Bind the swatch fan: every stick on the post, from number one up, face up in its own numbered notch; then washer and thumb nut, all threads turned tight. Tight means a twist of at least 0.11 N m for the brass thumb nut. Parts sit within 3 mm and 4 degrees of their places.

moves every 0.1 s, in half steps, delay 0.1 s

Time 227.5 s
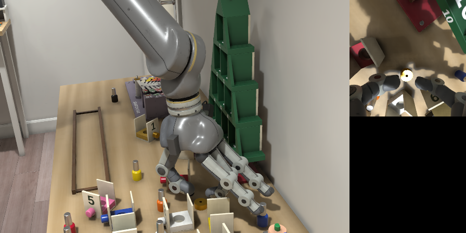C524 R505624428512599496587488452025t500475658i530622659m500523660r470624657e432494471

R503512500
hold
R500500500
hold
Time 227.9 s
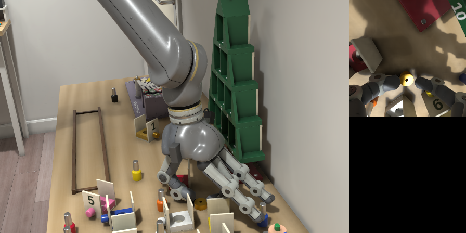C524 R506626427512599496587488451025t500475658i530622659m500523660r470624657e433495471

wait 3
Rt500505500i500502498m500495500
hold
hold
Rt500504500m500495500
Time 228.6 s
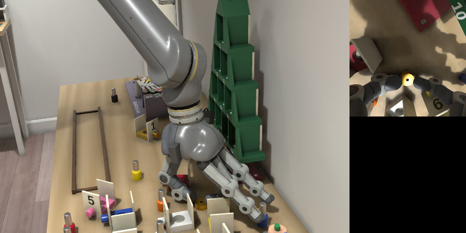C524 R506626427512599496587488451017t500479658i530621660m500519660r470624657e433495471

Rt500499500m500498499
Rt500500499i500499500m500496498r500494505
R500498500i500497502r500493506
R500492500t500502499i500497502m500496498r500492506
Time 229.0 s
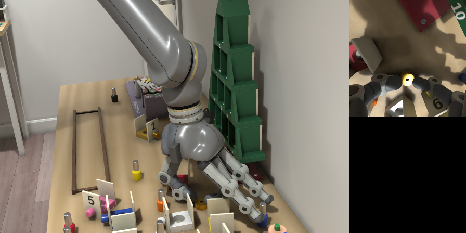C524 R506626427512599496587488452017t500478658i530619662m500518660r470622660e433495471

R500484500i500499500r500492506
R500478500r500492505
R500480500i500503497r500493505
R500488500
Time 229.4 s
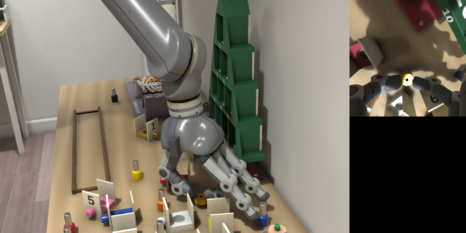C524 R506622427512599496587488451017t500478658i530611668m500518660r470612667e432493471

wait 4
R499500499
hold
hold
hold
R490480504499498501500i500505496r500499501
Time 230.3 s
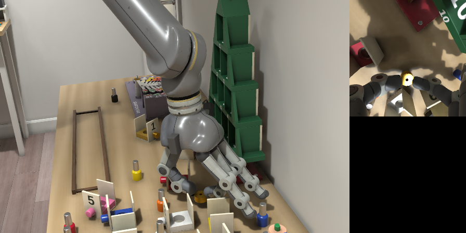C524 R506621427512599496587488451017t500478658i530610669m500518660r470609669e431492471

R474454510499494501500t500503499r500498501
R445426526500486500500i500504497
R415412544500476500500r500498501e423398523
R392424563501468501500e406394522
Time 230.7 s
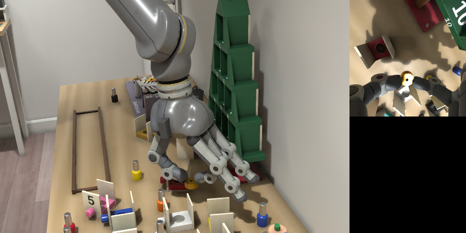C524 R497610431512599497590488459016t500478658i530609669m500518660r470607670e420476475

R380448579500462503500
R385476588500458503500
R398494593501456504500
R416500598500456506500
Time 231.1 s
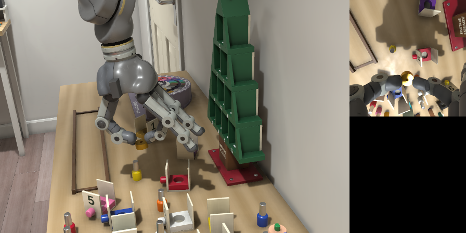C524 R475600446513599500598487483016t500478658i530609669m500518660r470606671e404461476

R430500601498456504500e446476521
R445502603500456503500e454486524
R458502605500458503500
R474500607500458503500
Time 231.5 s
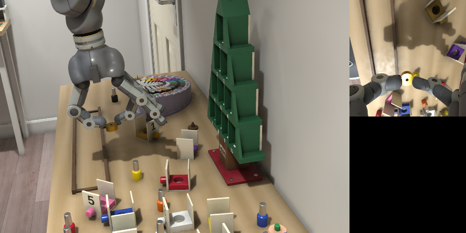C524 R457600471510599504597489521016t500478658i530609669m500518660r470606671e389454481

R482500610501456501500
R489500611501458501500
R500500612501458501500
R507500613501458501500
